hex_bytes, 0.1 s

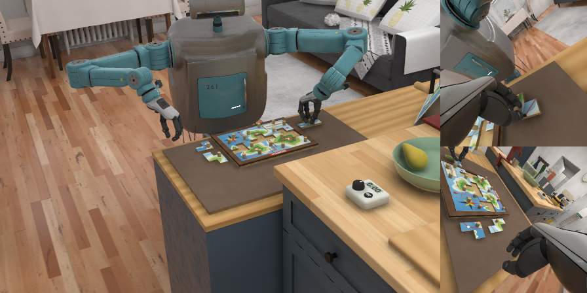R -218 866 1699, 0 100 0, 78 0 -62, 18, tips 15 30 124, 24 63 125, 6 63 125. L 282 929 1891, -1 100 1, 69 2 -73, 4, tips 15 -37 124, 24 -56 126, 6 -57 125. Base. Camera 968, -3 48 88, 100 6 0

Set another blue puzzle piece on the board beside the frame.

800800800800800800CE580080080080080080080080080080080180E800800800FFF800800800800800800800800800800800800
